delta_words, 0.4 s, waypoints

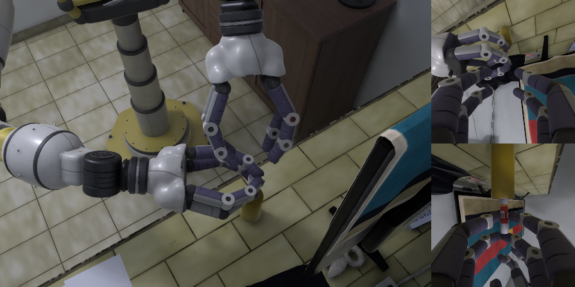R 54 813 423, 98 17 2, -2 0 100, 16, tips 29 -17 234, 29 24 234, -29 5 231, -29 -18 232. L 48 700 439, 7 80 -60, 99 0 12, 57, tips 29 42 235, 29 -41 235, -29 -41 235, -29 41 235. Camera 1003, -3 84 55, 100 4 0

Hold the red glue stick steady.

R right 0 open 3t500498500i500502501m500504503r500501503 L right 0 open 1t500500500i500500500m500500500r500500500
